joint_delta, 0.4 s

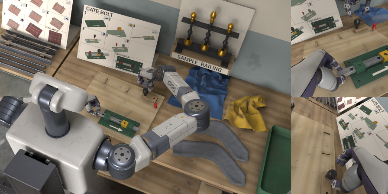R joints 89 33 -110 80 112 -36 -29, 620 -86 112, -1 1 -100, 44 90 1, 43, tips 15 18 124, 24 76 125, 6 76 125, -10 40 66, -22 39 59. L joints 14 46 -50 126 18 -55 72, 420 82 35, -2 -47 -88, -100 4 0, 2, tips 15 -35 123, 16 -59 124, 7 -45 62, -10 -43 56, -22 -41 51. Torso joints 721. Base. Camera -415 -456 1565, 55 19 -82, 41 -91 6

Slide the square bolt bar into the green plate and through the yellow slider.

R498500505495502493484501t500500500i500500500m500500500r500501500l500500500 L507466490494482476500498t504465482i506532482m500501501r500500500l500500500 B500500500
